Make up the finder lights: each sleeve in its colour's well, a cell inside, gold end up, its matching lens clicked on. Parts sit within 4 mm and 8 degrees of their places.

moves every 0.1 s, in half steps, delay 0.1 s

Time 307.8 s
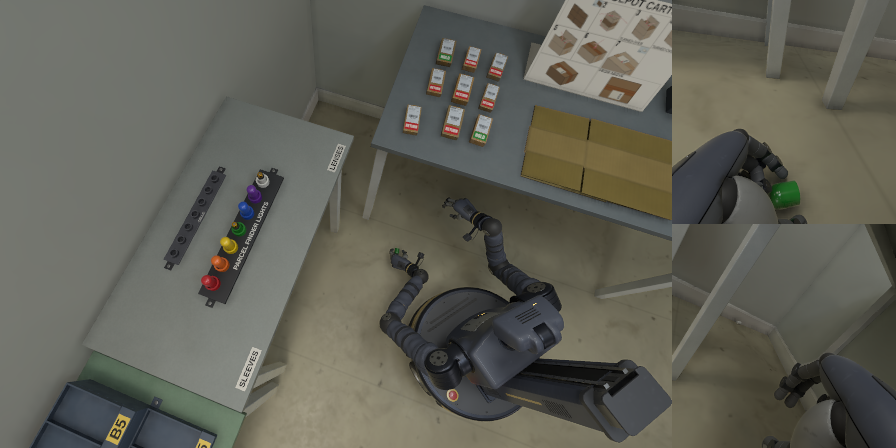C570 R625853392478593530446463575037t515521624i523573625m507573625r491540566l479539559e686883335 L581939368513571569598500482026t515482624i515425626m506456574r491460565l479461559e556879269

L498502498e502508488
hold
hold
hold
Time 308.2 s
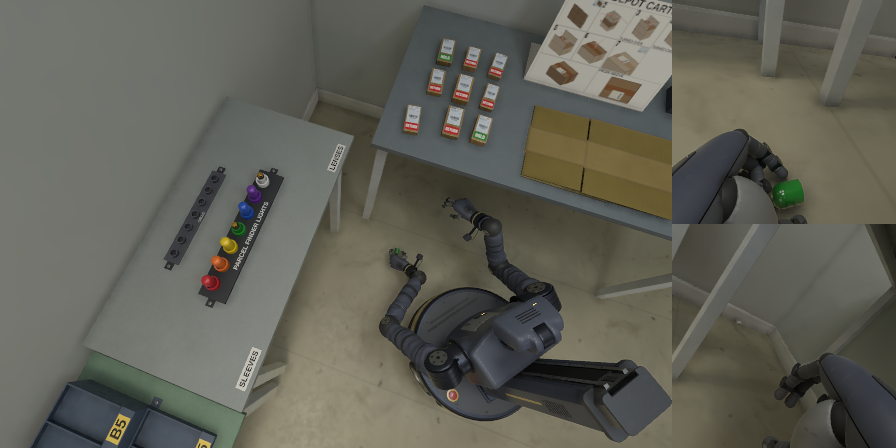C570 R625852392478593530446463575037t515521624i523573625m507573625r491540566l479539559e686883335 L581940368515571569598500480026t515482624i515425626m506456574r491460565l479461559e556880268

Lt500495500i500506500
hold
Lt500495500i500506500
Lt500496500i500506500
Lt500496500i500506500
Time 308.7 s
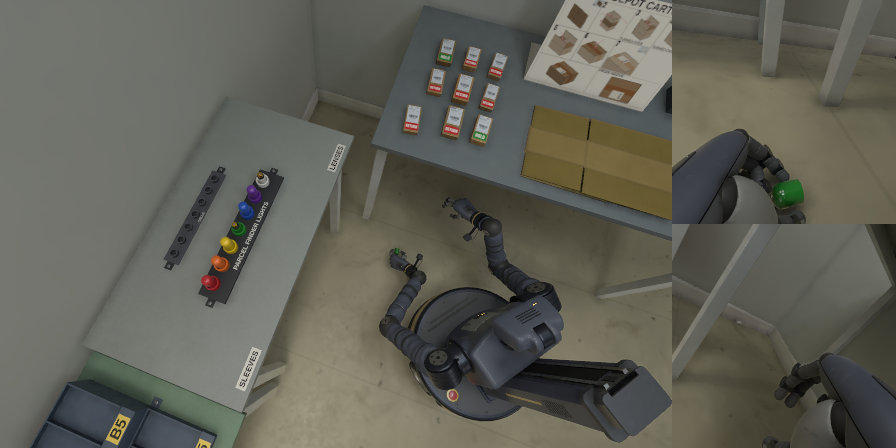C570 R625853392478593530446463575037t515521624i523573625m507573625r491540566l479539559e686883335 L581940368515571569598500480018t515477624i515431626m506456574r491460565l479461559e556880268

Lt500496500i500507500
Lt500496500i501507500
Lt500498500i501504499
Lt500493498i501507497m500500498r500500499l500500499
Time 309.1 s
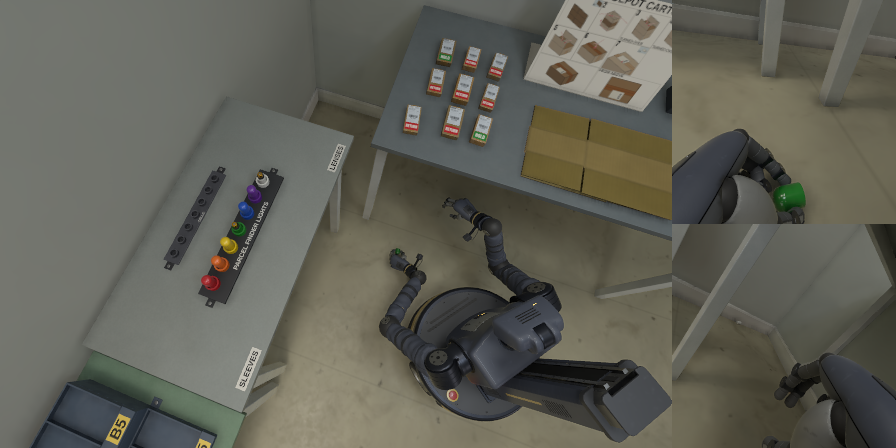C570 R625853392478593530446463575037t515521624i523573625m507573625r491540566l479539559e686883335 L581939368515571569598500480013t515475625i515437627m506456574r491460565l479461559e556880268

Lt501488497i501511496m500500497r500500497l500500497
Lt501487497m500500497l501500497
Li502511497m500500497r500500497
Lm500500497r499500497l501499498
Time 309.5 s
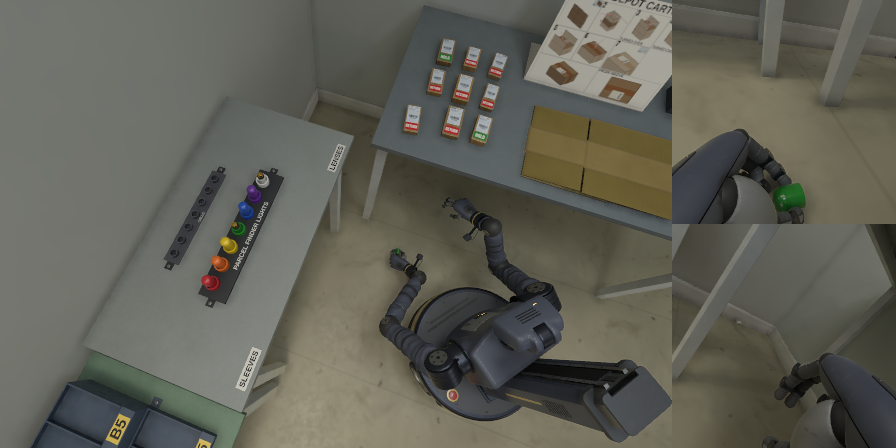C570 R625853392478593530446463575037t515521624i523573625m507573625r491540566l479539559e686883335 L581940368515571569598500480012t515474624i515438625m506456572r491460563l479461556e556880268

Lm500500497l500500498
Lm500500497r500500497l500500498
Lt502487497m500500497l500500498
Lm500500497r500499497l500499498
hold
